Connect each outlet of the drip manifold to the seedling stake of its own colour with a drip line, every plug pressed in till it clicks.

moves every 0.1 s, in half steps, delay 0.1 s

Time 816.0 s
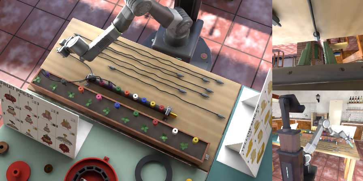C567 R383869468440571537447500415024e493787479

R490528511
R490530511
R495522506
R501512503
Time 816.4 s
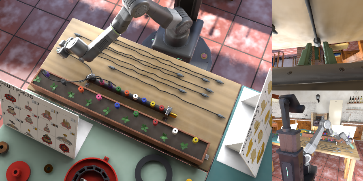C567 R381874470440571537447500415024e490789478

R502506501500498500500
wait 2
R502498501500500500475
hold
R502500501
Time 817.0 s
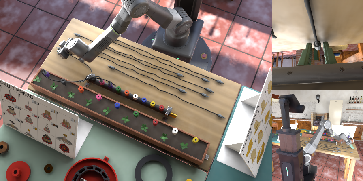C567 R381876470440571537448500415024e489790478

hold
hold
hold
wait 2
R504480500491506495500
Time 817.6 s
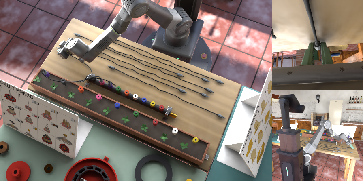C567 R381876470440571537448500415014e489790478

R506458497482510491500
R514428487476512485500
R522410475472514484500
R530402464469516482500
